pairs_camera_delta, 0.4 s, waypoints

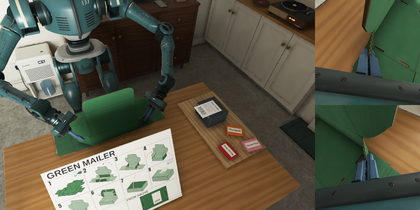R -339 145 958, 66 64 40, -28 70 -66, 2. L -61 64 1053, -51 85 15, -73 -52 45, 2. Base. Camera 1688, 4 -67 -74

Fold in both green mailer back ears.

R: position x=+9 y=-12 z=+17 rotation rx=-0.6 ry=+16.8 rz=+19.0 grip=-2 | L: position x=-5 y=-4 z=+3 rotation rx=+0.7 ry=-7.0 rz=-7.7 grip=-2 | base forward=+0 left=+0 turn_left=+0.0
